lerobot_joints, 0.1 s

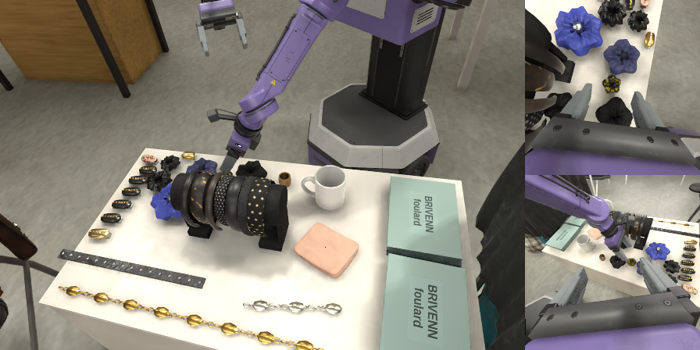R joints 117 57 64 111 120 36 -45, 540 -82 326, 32 75 -57, 93 -37 4, 94. L joints 114 -15 -3 68 65 -35 110, 670 73 108, 35 -37 -86, -74 -68 0, 71. Torso joints 384. Camera 931 732 759, -32 -61 -73, -81 57 -12
{"right_j1.pos": 117.0, "right_j2.pos": 57.0, "right_j3.pos": 64.1, "right_j4.pos": 111.1, "right_j5.pos": 120.2, "right_j6.pos": 36.3, "right_j7.pos": -45.2, "right_grip.pos": 100, "left_j1.pos": 113.7, "left_j2.pos": -14.9, "left_j3.pos": -3.3, "left_j4.pos": 67.8, "left_j5.pos": 65.4, "left_j6.pos": -35.0, "left_j7.pos": 109.6, "left_grip.pos": 76, "t1.pos": 384.3}

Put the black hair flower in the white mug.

{"right_j1.pos": 116.9, "right_j2.pos": 57.0, "right_j3.pos": 64.1, "right_j4.pos": 111.1, "right_j5.pos": 120.3, "right_j6.pos": 36.3, "right_j7.pos": -45.2, "right_grip.pos": 100, "left_j1.pos": 110.8, "left_j2.pos": -15.3, "left_j3.pos": -3.7, "left_j4.pos": 64.8, "left_j5.pos": 64.8, "left_j6.pos": -34.7, "left_j7.pos": 110.6, "left_grip.pos": 76, "t1.pos": 384.2}
